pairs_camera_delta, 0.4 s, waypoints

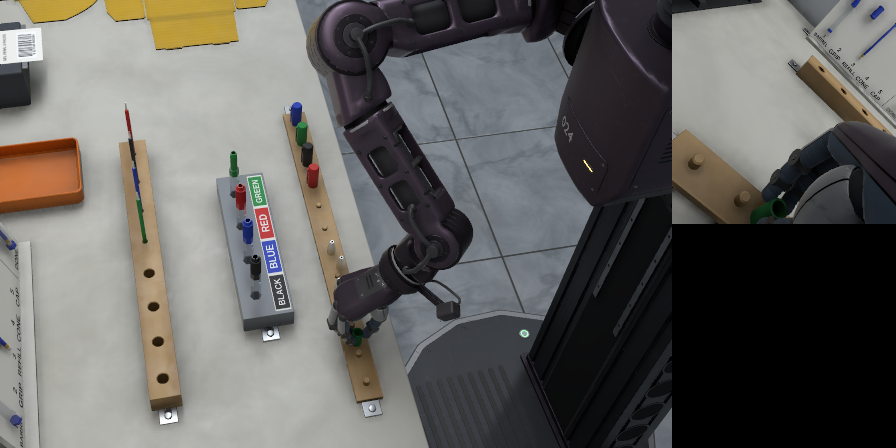R 28 146 1290, -6 60 80, -97 14 -18, 9, tips 13 26 105, 20 47 106, 5 48 105, -8 33 56, -18 33 50. Base. Camera 1146, 6 -60 -80

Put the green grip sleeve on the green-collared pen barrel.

position x=+0 y=-2 z=-3 grip=-9 thumb thumb_x=+0 thumb_y=+7 thumb_z=-2 index index_x=-1 index_y=+0 index_z=-1 middle middle_x=+0 middle_y=-3 middle_z=-1 ring ring_x=+0 ring_y=+0 ring_z=-3 little little_x=+0 little_y=+0 little_z=-3 | base forward=+0 left=+0 turn_left=+0.0
